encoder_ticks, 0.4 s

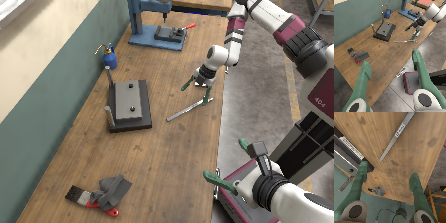R joints -43 94 138 37 -46 39, 311 -419 146, 38 -4 -92, -31 93 -17, 100. L joints 74 12 54 -107 102 -39, 526 -42 413, -7 -81 -59, -97 -9 23, 100. Torso joints 846. Camera 762 72 900, -32 -51 -80, -84 54 0
1555,3117,3616,2473,1528,2495,100,2885,2187,2660,835,3203,1604,100,846

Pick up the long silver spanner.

1571,3101,3641,2531,1367,2539,100,2884,2187,2661,835,3203,1604,100,846
